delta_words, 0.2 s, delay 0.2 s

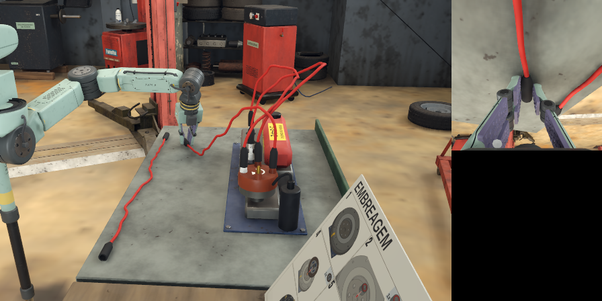R -135 547 1441, -12 93 35, -95 0 -32, 17. Base. Camera 573, 0 38 93, 100 -1 0

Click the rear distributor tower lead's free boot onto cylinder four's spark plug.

R up 4 close 17
